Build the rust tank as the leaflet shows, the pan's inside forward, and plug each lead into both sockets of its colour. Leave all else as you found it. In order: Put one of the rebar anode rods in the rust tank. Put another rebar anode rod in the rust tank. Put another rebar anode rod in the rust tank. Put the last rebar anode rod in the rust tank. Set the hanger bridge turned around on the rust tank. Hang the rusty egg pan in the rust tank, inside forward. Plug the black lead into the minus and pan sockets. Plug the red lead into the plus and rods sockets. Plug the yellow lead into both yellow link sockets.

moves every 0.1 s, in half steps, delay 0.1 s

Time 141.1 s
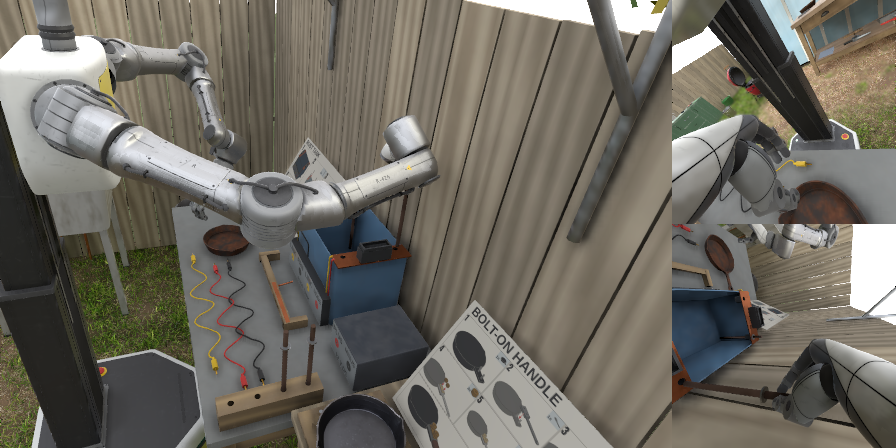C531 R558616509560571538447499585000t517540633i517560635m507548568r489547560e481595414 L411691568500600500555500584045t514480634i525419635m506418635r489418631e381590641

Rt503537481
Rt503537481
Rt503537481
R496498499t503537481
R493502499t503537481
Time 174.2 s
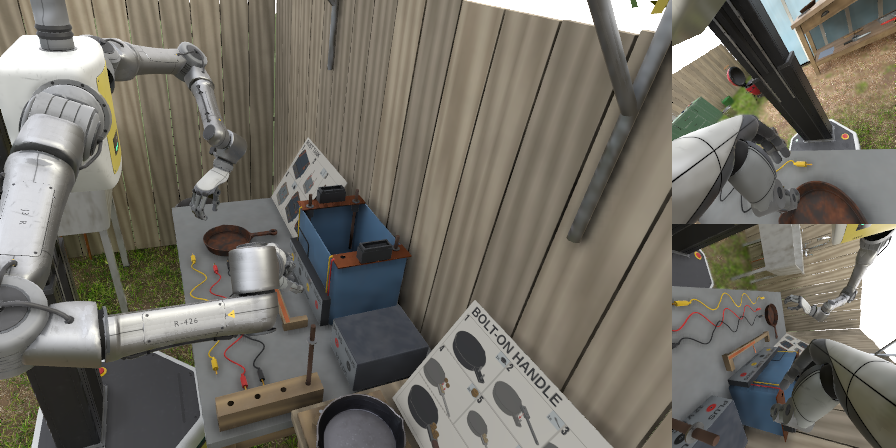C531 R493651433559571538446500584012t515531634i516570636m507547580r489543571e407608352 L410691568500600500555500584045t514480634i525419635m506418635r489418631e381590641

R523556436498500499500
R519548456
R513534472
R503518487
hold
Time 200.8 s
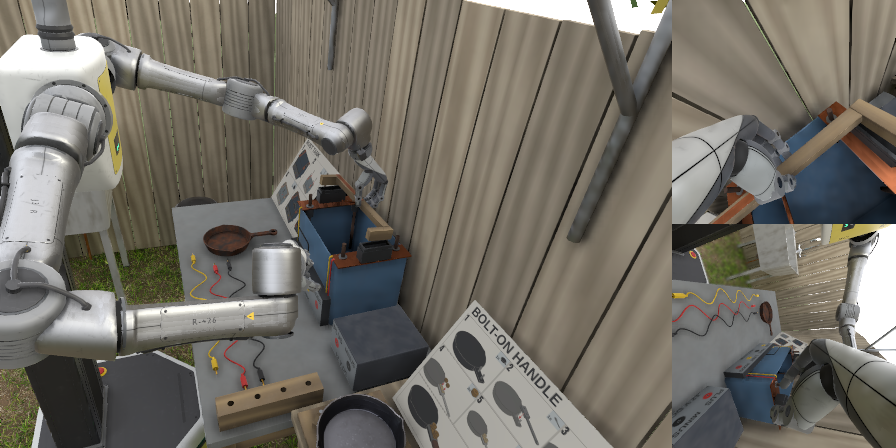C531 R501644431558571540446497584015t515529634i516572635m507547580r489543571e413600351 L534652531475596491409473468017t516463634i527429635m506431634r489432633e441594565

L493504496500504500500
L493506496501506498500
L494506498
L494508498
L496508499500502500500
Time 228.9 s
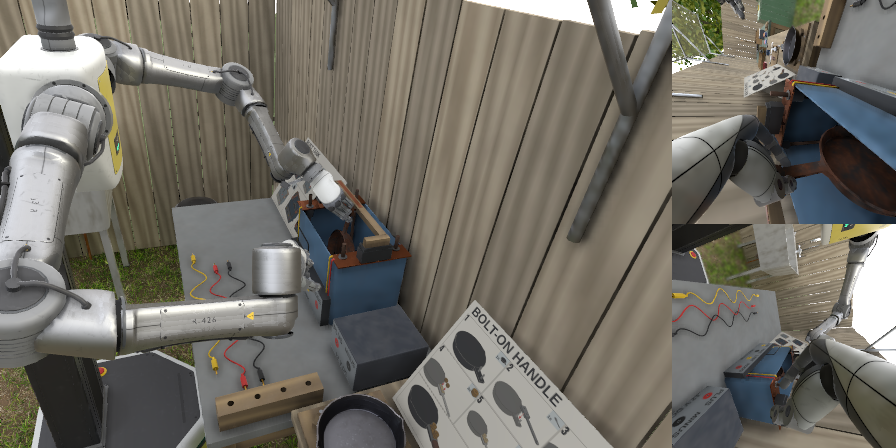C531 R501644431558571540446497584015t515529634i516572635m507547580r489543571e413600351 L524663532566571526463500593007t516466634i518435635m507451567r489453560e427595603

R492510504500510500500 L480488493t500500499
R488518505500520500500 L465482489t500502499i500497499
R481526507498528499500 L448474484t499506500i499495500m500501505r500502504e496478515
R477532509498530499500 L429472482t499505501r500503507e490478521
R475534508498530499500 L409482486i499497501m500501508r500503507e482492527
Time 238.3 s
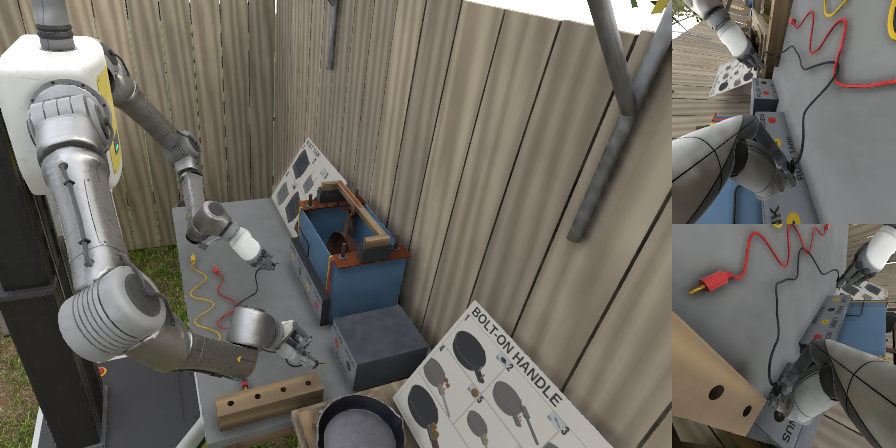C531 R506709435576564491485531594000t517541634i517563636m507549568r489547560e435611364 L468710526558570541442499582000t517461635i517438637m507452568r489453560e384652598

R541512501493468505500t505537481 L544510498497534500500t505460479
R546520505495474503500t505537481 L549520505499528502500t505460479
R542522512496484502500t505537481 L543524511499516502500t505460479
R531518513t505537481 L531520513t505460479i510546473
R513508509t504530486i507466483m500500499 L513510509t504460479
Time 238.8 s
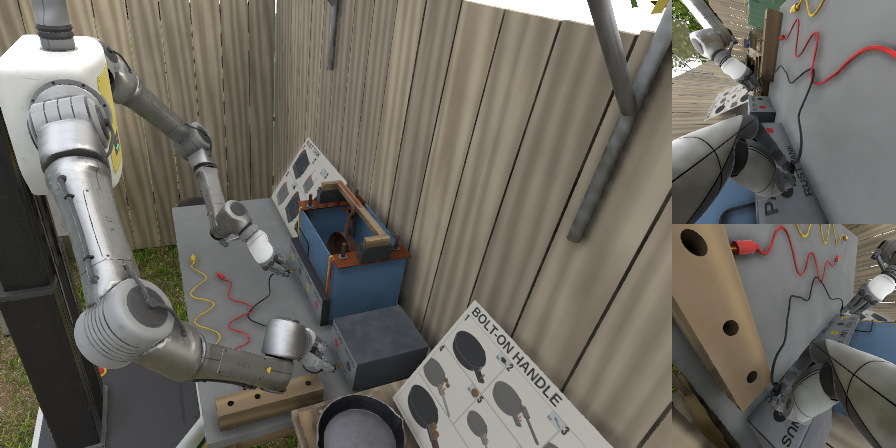C531 R517714436574567505463535586000t517541634i517563636m507549568r489547560e436620369 L480714525565571527462499593000t517461635i517438637m507452568r489453560e392645601

R502500501t503525489i506471486 Lt504463482i509543476
Rt502517494i504479492r499500499 L497498500t502470488i507536483m500499499r500500499
Rt502517494 Lt501478492i505529488
Rt502518494 Lt501480493i505526489
Rt502518493r500500501 Lt501478492i504525490
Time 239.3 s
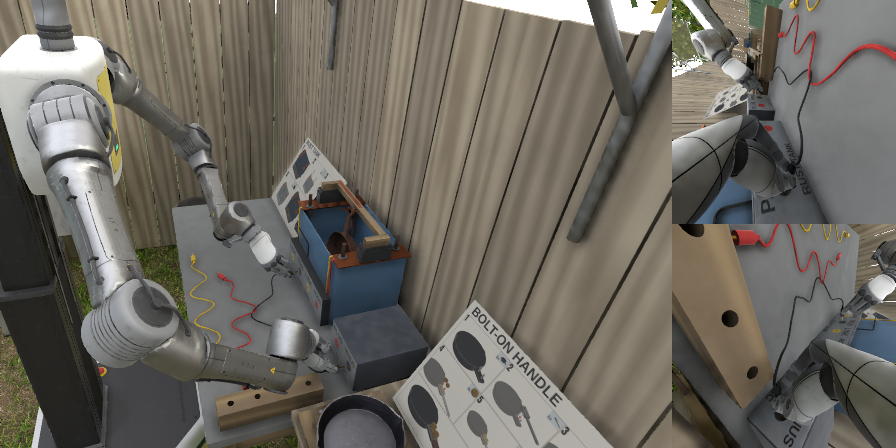C531 R518715437574567505463535586000t517540634i519563636m507549567r488547559e437622371 L481715526565571527462500593001t516463635i518439637m507451567r489453559e392645601

Rt502519493 Lt501478492m500501501
Rt502519493 Lt501477492r500500501
Lt501477492
Lt502477492
Lt502477492
Lt502477492
Lt502477492
Lt502477492
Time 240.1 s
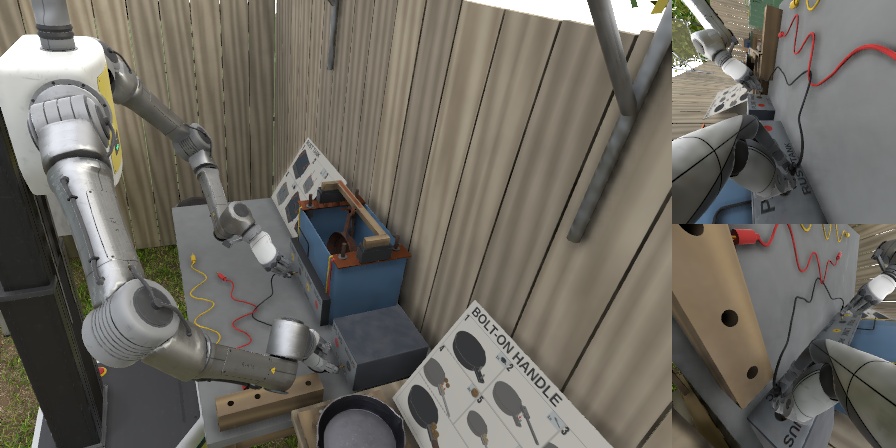C531 R518715437574567504463535586000t517540634i519563636m507549567r489547560e437622371 L481715526565571527462500593001t516463635i519440637m507452568r489453560e392645601

Lt502477492
R500498500504502493500 L500496500501496496500t502477492
R503500500507504482500 L503494500502488494500t502477492
R503500497506502484500t504520493i502478491 L503494500501488496500t503477492
R503498500t505524490i503474488 L504494501t503477492
R508496506t504519493i501479492 L506498505t503477492
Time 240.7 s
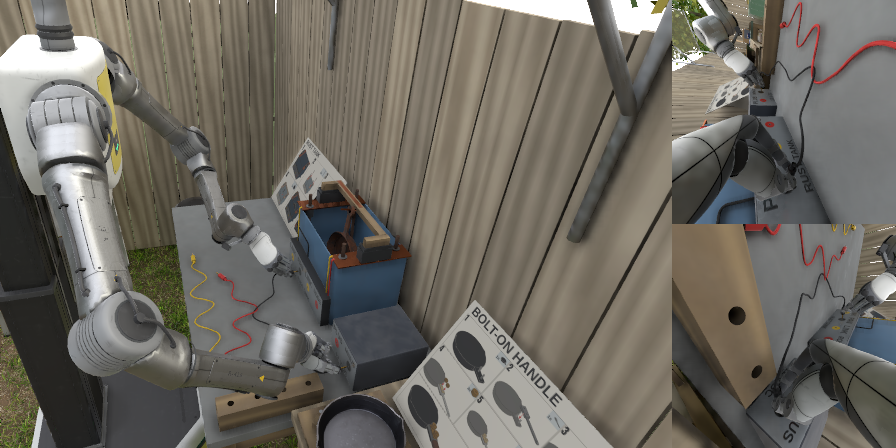C531 R519715436580560506468535588000t517540634i519563636m507549567r489547560e430628371 L482714526565569531457500590001t516463635i519440637m507452568r489453560e391647598

R509498508t504518493 L508500506t503477492
R506498505t505519493i504480492 L505498504t503477492
Lt503476491i503526489
L499498502t503477492i503525490
Lt503477492
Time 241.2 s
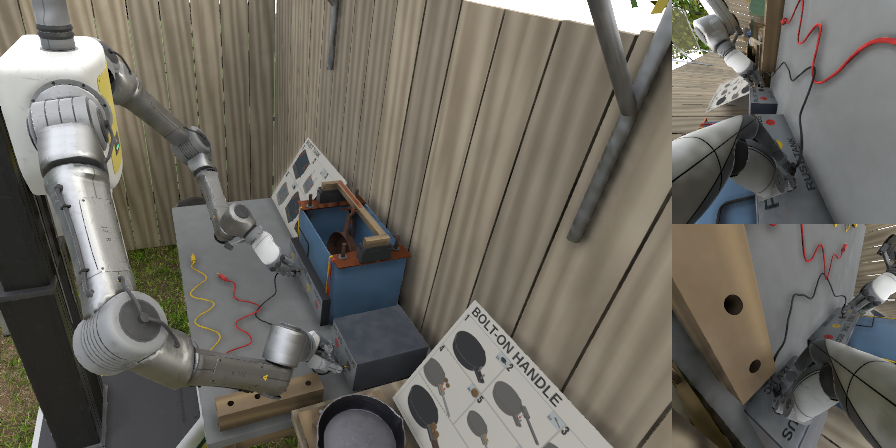C531 R521715437580560506468535588000t517540634i519563636m507549567r489547560e431629372 L484714526565569531457500590001t516463635i518440637m507452568r489453560e392647598

Lt504476491i504526489
Lt504471489i506530487
Rt505518494i502479492 Lt505466486i507535483
R502496501t505518494 L500498506t506462482i508539479
R505496504t505518493 L504498508t506458479i509542476
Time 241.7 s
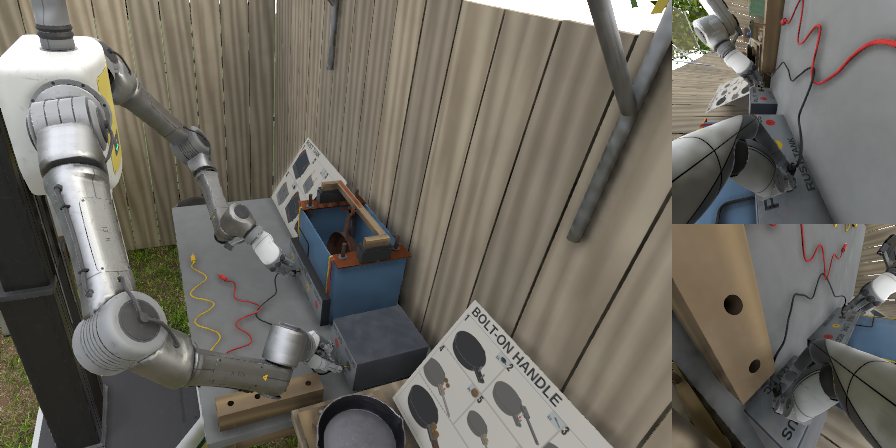C531 R521715437580560506468535588000t517540634i519563636m507549567r489547560e431629372 L484714526565569531457500590001t516463635i517440637m507452568r489453560e392647598

R506496505t506520492i502478491 L505498510t507457478i510544474
R506498505t506524490i503473488 L506498508t506457478
R506498505t507528488i504469486 L506498508t506458479
R506498505t507531486i505466483 L506498508t506458479
R507496504t508534483i508463481 L508498509t506458479
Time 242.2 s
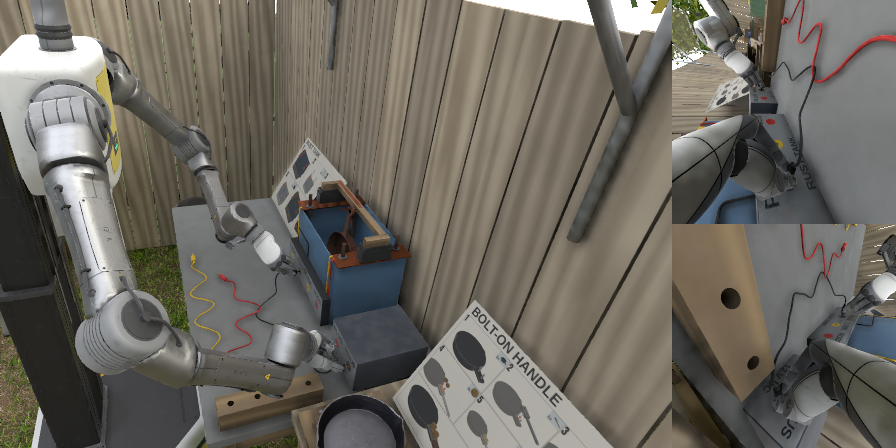C531 R522715438580560506468535588000t517540634i517563636m507549567r489547560e432629373 L485714527565569531457501590000t516462635i517440637m507452568r489453560e392647598

R507496504t508538480i509460478 L508498509t506458479e511494499
R506496505 L506498508t506458479
R509496505 L508498509t506458479
R512496508 L511498509t506458479
R516498509 L514498512t506458479
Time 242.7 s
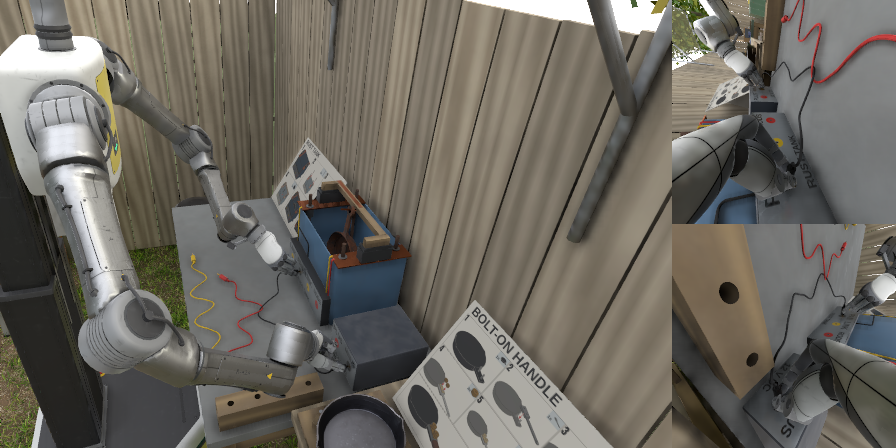C531 R523715438580560506467535588000t517541634i517563636m507549567r489547560e433629373 L486714527565569530457501590000t516462635i517440637m507452568r489453560e393646598

R519498508 L518498513t506458479
R522498511 L521498515t506458479
R525498514501502498500t505536481i509460477 L525498516t506457478i509544474
R525500511t504536481 L525500516t505458478
R520510504t504531483i507468480 L517512511t504465481i508537477
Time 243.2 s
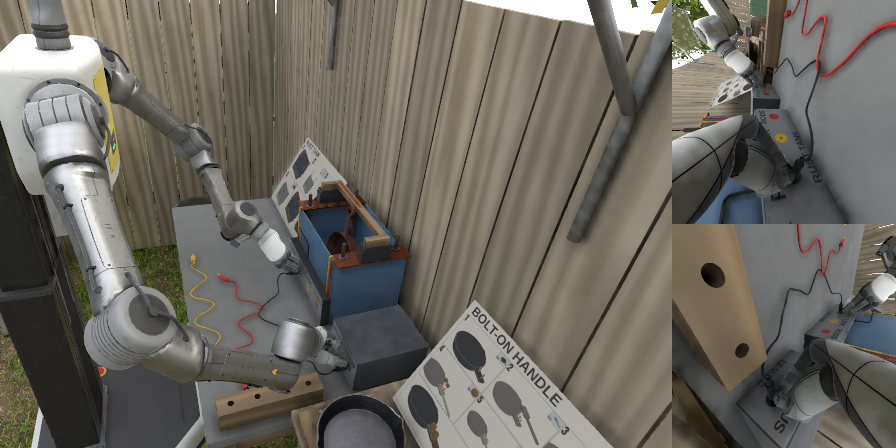C531 R525713440580560506468535588000t518546632i518555634m507549567r489547560e436629375 L489713528566569531457501590000t518455633i518446635m507452568r489453560e395645598

R525510505t504532483i507467480 L518512513t504465480
R530510507t499494502i500503502m499498513r501497511 L522512514t504464480i508537477
R533510507i500501502 L527512518t505464480i508537477
R506506502500500500500i500500502 L506506502500500500500t505464480
Rt500503500i500498499 Lt505464480
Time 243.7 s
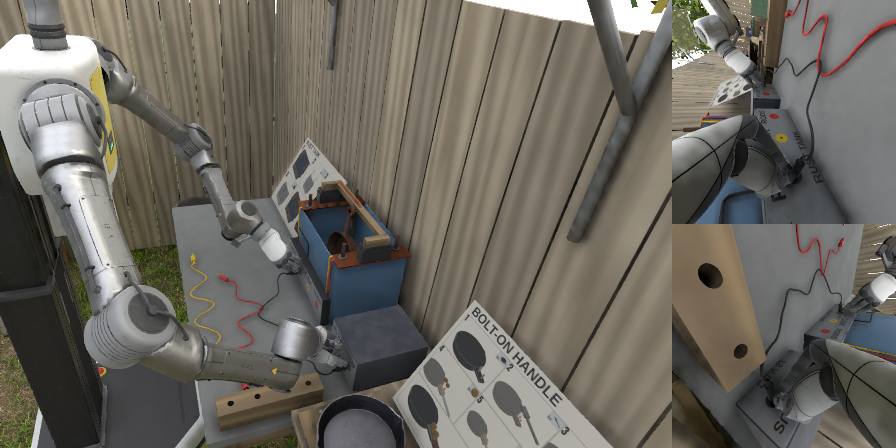C531 R525713440580560506468534588000t518544633i518555635m507546579r490544570e436629376 L489713528566569530457501590000t518455633i518446635m507452568r489453560e396645597

Rt500505499i500497498m500501499r500500499 Lt504464480
Rt500506499m500500498r500500498 Lt505464480
Rt500506499i501495498m500500498 L508506506t505464480
Lt505464480
Rm500500499r500500499 Lt505465481i508536478
Rt499500499i500500499 L506506505t503476488i505524487m500501503r500502503
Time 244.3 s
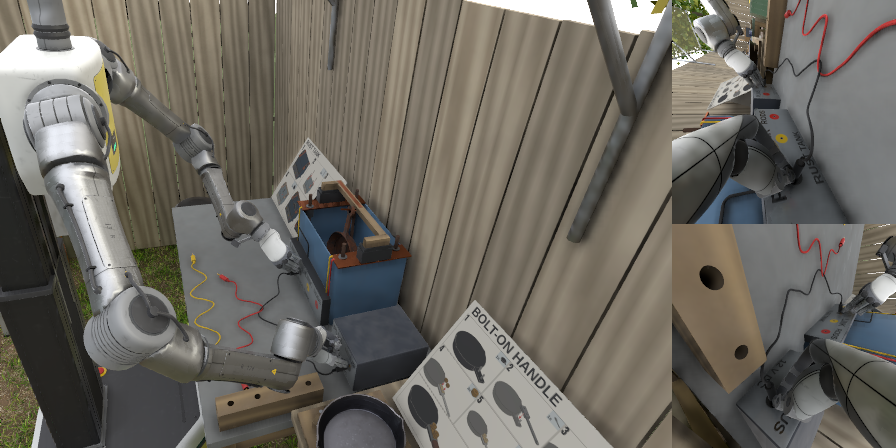C531 R525713440580560506468535588000t517543634i518557635m507547578r490544569e435628375 L489713528566569530457501590000t518456633i518447635m507452568r489453560e395645598

Rt499493500i499507500m500500502r500500501 Lt499498498i500501498m500502508r500501505
R507506504t498489501i498512501r500500503 L503506505t498511501i498483502m500500509r500503508
R504504501499500502500t498488501i498513501 L502506504499500502500t498512501i498484501m500499508r500501506
R500502497498500506500t498487502i498514502m500500501 L493504502499502502500i498485501m500500502r500501505
R495500493498500509500t497487502i498513502 L487500500500504503500t499508501i498487501m500500502r500501504
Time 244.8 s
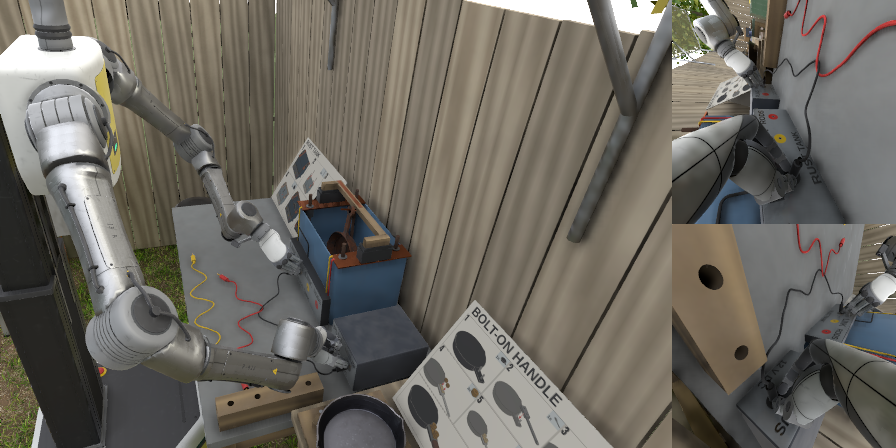C531 R525714440579561505468535588001t517538633i517564634m507547580r490544571e436628375 L489713528565570530457501590003t516465634i518438635m507452578r489456568e395645598

R487496491498500509500t498489502i499510501 L478498495500508503500i498490501m500500502
R479498490498500509500 L472498492500508503500t500501500i500498500
R479502490496500507500t500501500i500498500 L474502494t500499500i500502500m500501501
R482508493t501505500i500495500 L480510496499502502500i500503500
R488510495 L487514497t500499500
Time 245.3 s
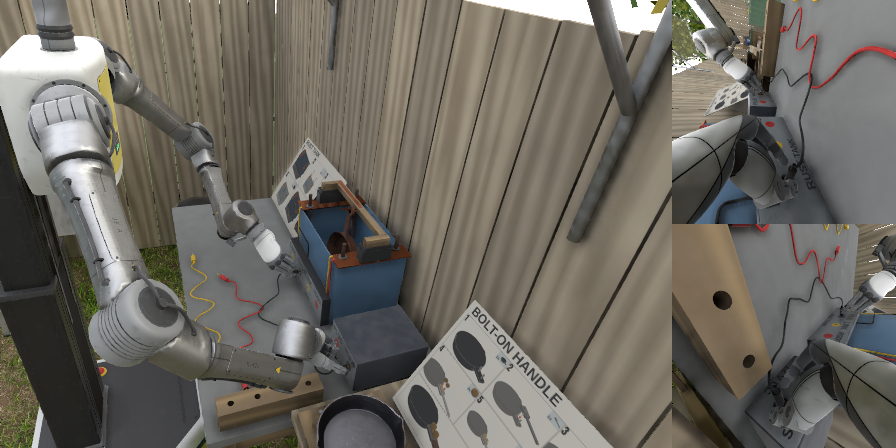C531 R522715437575566504465534587017t515527635i516574636m507547580r490544572e438623373 L484714527565571527462500592012t515469634i516429636m507453580r489457572e394644601

R491512498 L493512499500502500500
L496506499i500501500
hold
hold
R497498500
R493496499 L497498500
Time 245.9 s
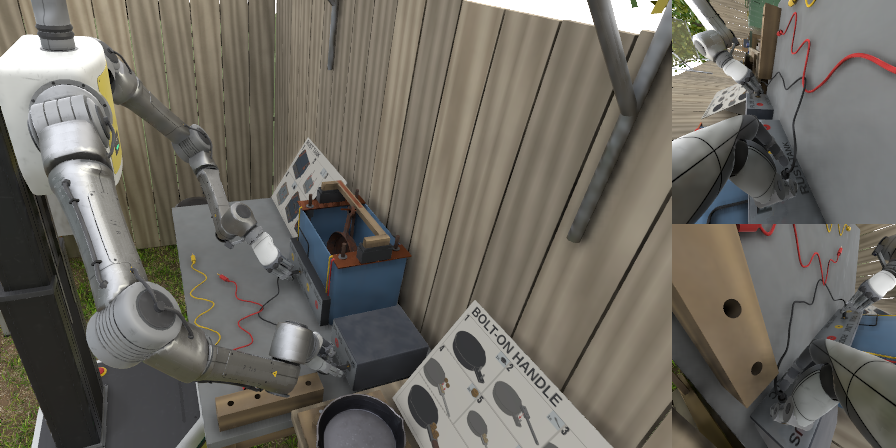C531 R520717437574567504465534587011t515531635i516570636m507547580r490544572e437624373 L482717526565571526463500593011t515469634i516430636m507453580r489457572e392646600

R488494498 L494496500
R488492498 L493496499
R491492498 L493496499
R494494498
hold
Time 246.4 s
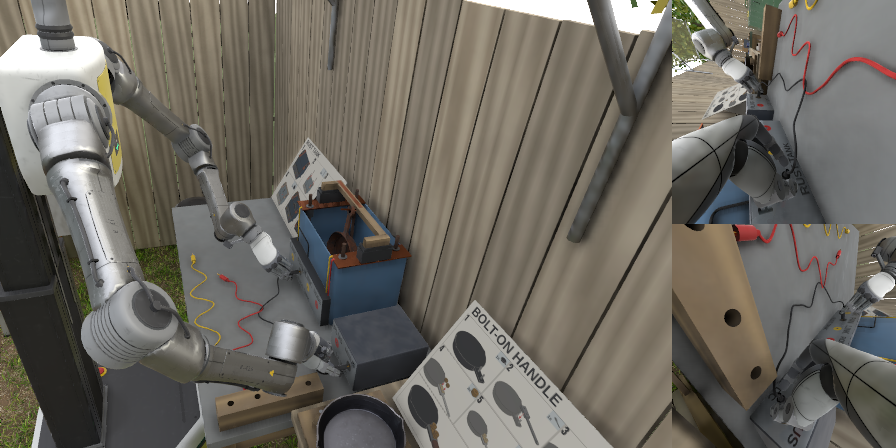C531 R519716436574567504465534587011t515531635i516570636m507547580r490544572e436623371 L482716526565571526463500593011t515469634i516430636m507453580r489457572e392646600

L497498500
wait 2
Rt501504500i500498500 Lt500498500i500503500
Rt501507500i500494500 Lt501495500i501506500
Li501506500
Rt501507500i501494500 Lt501495500i501506500
Rt501506500i501494500 Lt501496500i501506500
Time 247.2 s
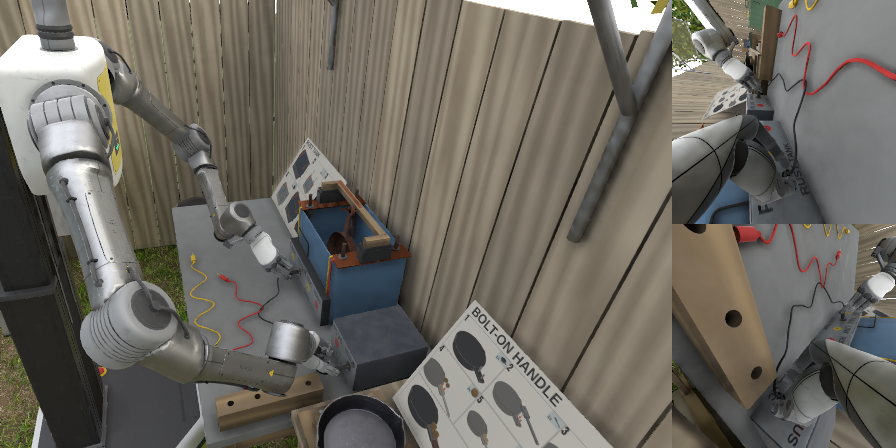C531 R519716436574567504465534587003t516537635i517566636m507547580r490544572e436623371 L481716526565571526463500593004t516465634i517435636m507453580r489457572e392646600

Rt501506500i501494500 Lt501496500i501506500
Rt500501499i500494500 Lt501496500i501506500
Rt501512496i501489496m500500499r500500499 Lt501495500i500501499
Rt502514496i502487496m500500497r500500497 Lt501495500
R503498503t502515496i502488495 L503498503t501494500
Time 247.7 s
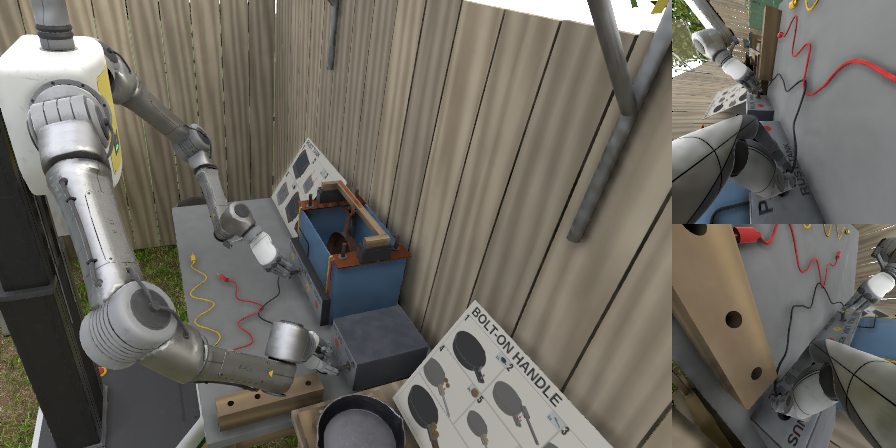C531 R518716436574567504465534587000t517540635i517560637m507547580r490544571e436623371 L481716526565571526463500593000t517461635i518440637m507453580r489457572e392646600

R505498504t502515495i503487495m500500496r500500497 L506498502t501493498i501508498r500500499
R509498505t502516495i503485495m500500497r500500497 L507498504t502481492i503521492m500500498r500499497
R512498508t502517494i503484494m500500497r500500497 L510498506t504467483i506534483m500500496r500500497
R513498509500500500500t502517494i502483493m500500497r500501497 L513500509t506459478i509540476r500500497
R516498509t502518494i502481493 L516500509t505460479m500500497r500500497
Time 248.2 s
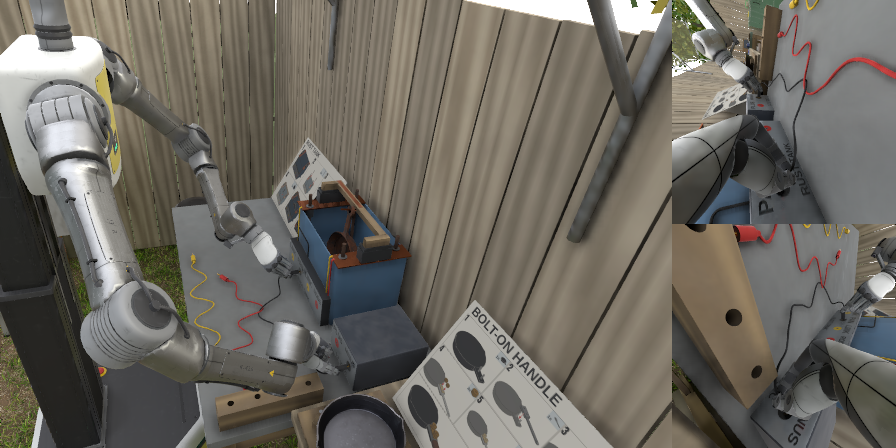C531 R519716436574567504465534587000t517543635i519560637m507547575r490544566e437623372 L482716526565571526463500593000t517458634i518442636m507453578r489456569e393646600

R519498511t502519493i502480492 L518498510t505461479m500500497r500500497
R521498512t502520493 L522498511t505462479m500500497r500500497
R522498514t502521492i502478491 L524498512t505462479m500500497r500499497
R525498514t502522491i502477490 L528498513t505462479m500500497r500499497
R522500514t503523491i503476490 L531498516t505462479m500500497r500499497
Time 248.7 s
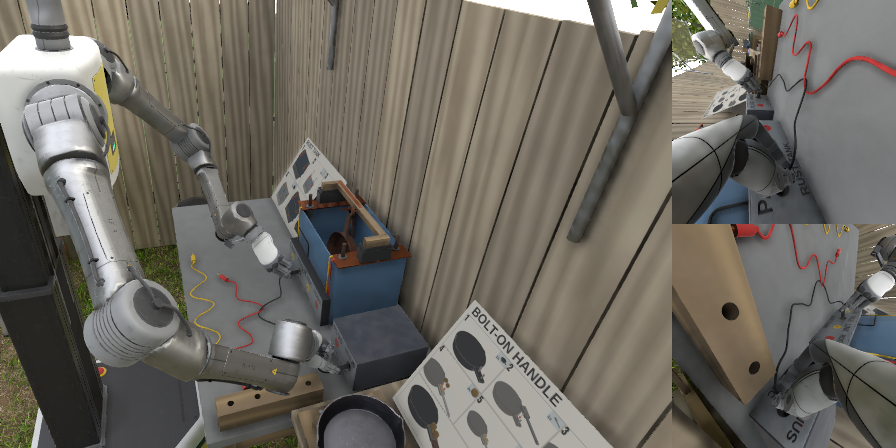C531 R520716436574567503465534587000t517543635i519560636m507547573r490545565e438623373 L482716526565572526463500593000t517457634i518442636m507453573r489456565e393645600

R502500504t503525490i504475489 L502500504t505462479m500500497r500499497
Rt503526489i504474488 Lt505462479m500499497
Rt503527489i505473488m500501499r500500499 L504500501500500500500t505462479r500499499
Rt504528488i505473487 Lt505463480m500499499r500499499
Rt503529487i504472486 Lt505463480m500499499
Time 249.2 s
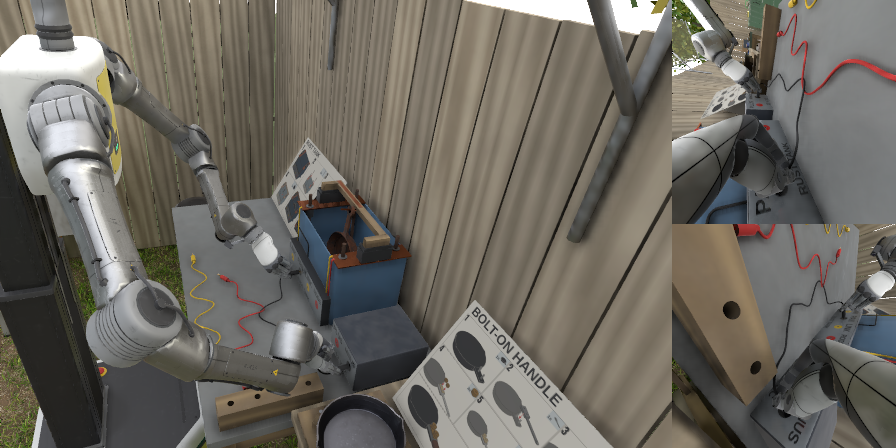C531 R520716436574567503465534587000t517543635i519559636m507547572r490545564e438623372 L482717526565572526463500593000t518456633i518442635m507452568r489455561e392646600

Rt504530486i505471485m500500499 Lt505463480
Rt504531486i506470485r499501499 Lt505463480
Rt504532485i506469484 Lt505463480
Rt504533484i506468483m500500499 L506494505t505463480
Rt504534484r500500499 L508492506t505463480
Rt505535483i507467482 L511492509t505463480
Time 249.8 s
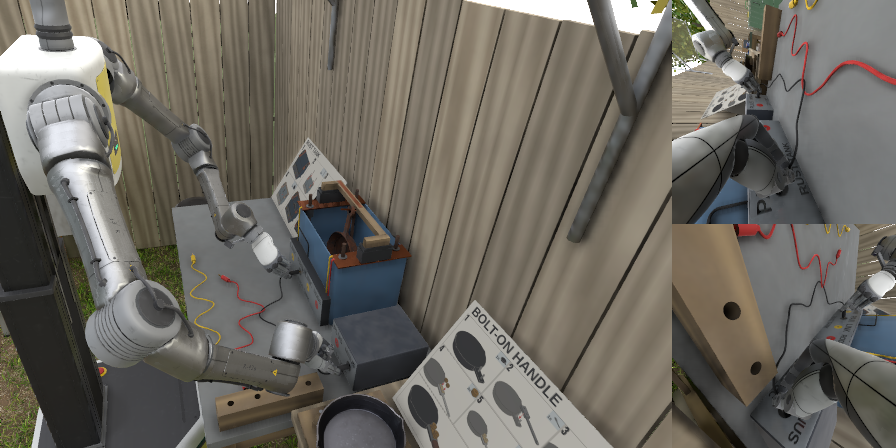C531 R520716436574567503465534587000t517543635i518559636m507548571r489546563e438623373 L482716526565572526463500593000t518456633i518442635m507451568r489454560e392646600

Rt505536482i507466481m500500499 L513492509t505463480
Rt505537481i507465480 L515494510t505463480
Rt505538480i507464479 L518494510t505463480
R503496505t505538480i507463479m500500499r500501499 L521494512t505463480
Rt505539479i507462478 L522494514t505463480
